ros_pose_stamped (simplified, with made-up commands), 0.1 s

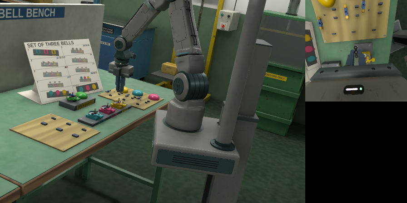R 351 -299 78, -5 -10 -99, -91 42 0, 11. Base. Camera 225 1330 595, -2 -95 -32, -99 -3 15
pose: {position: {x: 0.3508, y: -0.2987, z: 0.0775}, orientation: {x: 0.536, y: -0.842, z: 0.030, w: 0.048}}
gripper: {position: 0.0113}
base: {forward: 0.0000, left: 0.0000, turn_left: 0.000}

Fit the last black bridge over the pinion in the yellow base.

pose: {position: {x: 0.3453, y: -0.2535, z: 0.0745}, orientation: {x: 0.541, y: -0.841, z: 0.008, w: 0.017}}
gripper: {position: 0.0060}
